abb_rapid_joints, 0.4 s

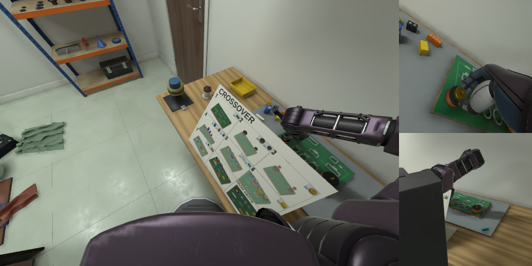R joints 97 68 -128 112 48 -82 130, 420 -395 64, 0 0 -100, 27 -96 0, 14, tips 8 27 103, 20 56 105, 5 51 104, -8 35 47, -18 35 43. Torso joints 666. Base. Camera 118 -5 573, 54 0 -84, 0 -100 0
MoveAbsJ [97.3,68.4,-128.1,112.1,47.9,-82.2,130.5], vmax, fine, tool0;
g_MoveTo 14.0;
Set_thumb [8.0,27.3,102.9];
Set_index [19.9,56.4,105.5];
Set_middle [4.8,51.5,104.1];
Set_ring [-8.0,34.7,47.2];
Set_little [-18.1,34.7,42.9];
Set_torso [665.6];
Set_base [0.0,0.0,0.0];

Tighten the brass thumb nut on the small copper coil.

MoveAbsJ [97.2,68.0,-127.9,111.8,48.2,-82.0,130.6], vmax, fine, tool0;
g_MoveTo 29.5;
Set_thumb [9.1,15.5,103.9];
Set_index [21.2,66.0,105.7];
Set_middle [6.3,62.1,104.7];
Set_ring [-8.0,34.7,49.2];
Set_little [-18.1,34.7,43.9];
Set_base [0.2,0.1,0.1];
